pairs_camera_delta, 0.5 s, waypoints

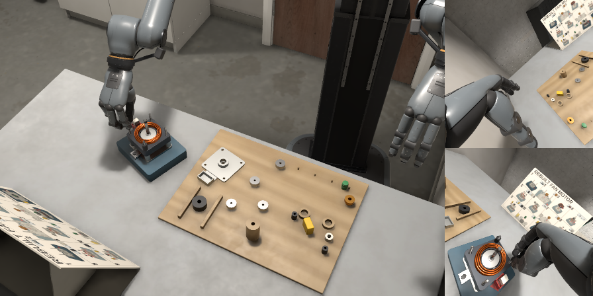R -238 -66 1252, 6 67 74, -35 71 -61, 4, tips 16 34 123, 24 54 125, 6 55 124, -14 43 56. L 357 -28 945, 3 64 77, 56 -65 52, 96, tips 17 13 122, 29 -106 123, 6 -107 125, -18 -107 121. Base. Camera 1038, -3 -64 -77

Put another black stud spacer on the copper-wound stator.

R: position x=+0 y=+3 z=+0 rotation rx=+0.0 ry=-0.1 rz=+0.0 grip=-4 thumb thumb_x=+3 thumb_y=+8 thumb_z=-2 index index_x=+0 index_y=-6 index_z=-2 middle middle_x=+0 middle_y=-1 middle_z=+0 ring ring_x=+0 ring_y=-1 ring_z=+0 | L: position x=-1 y=+0 z=+0 rotation rx=+0.0 ry=-0.1 rz=+0.0 | base forward=+0 left=+0 turn_left=+0.0
